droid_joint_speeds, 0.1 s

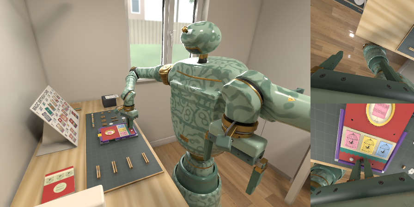R joints 72 81 -88 137 -139 90 13, 315 -322 46, 1 0 -100, 33 -94 0, 11. L joints 106 79 -77 135 153 -130 105, 336 319 250, -1 0 -100, -1 -100 0, 110. Torso joints 290. Base. Camera 651 453 555, -52 -76 -39, -83 56 1

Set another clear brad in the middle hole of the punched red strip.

[0.00, 0.01, 0.00, 0.00, 0.00, -0.01, 0.00, 0.92, 0.00, 0.00, 0.00, 0.00, 0.00, 0.00, 0.00, 0.00, 0.000, 0.000, 0.000, 0.00]
